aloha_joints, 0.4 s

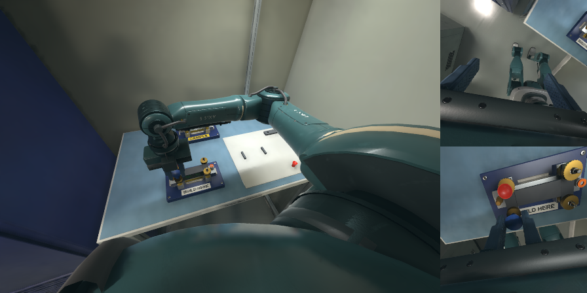R joints 77 31 -80 114 -100 98 -82, 386 -80 92, 0 0 -100, -29 -96 0, 27. L joints 148 56 -109 121 -48 99 -116, 300 216 337, 0 0 -100, 0 -100 0, 110. Torso joints 453. Base. Head -34 46. Camera 96 -46 478, 58 -40 -71, -57 -82 0
[2.582, 0.969, -1.907, 2.117, -0.836, 1.735, -2.027, 1.00, 1.336, 0.535, -1.388, 1.983, -1.737, 1.711, -1.426, 0.24, 0.453, 0.000, 0.000, 0.000, -0.601, 0.795]

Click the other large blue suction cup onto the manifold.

[2.581, 0.970, -1.907, 2.118, -0.837, 1.734, -2.027, 1.00, 1.339, 0.534, -1.386, 1.986, -1.733, 1.714, -1.421, 0.37, 0.453, 0.000, 0.000, 0.000, -0.599, 0.794]
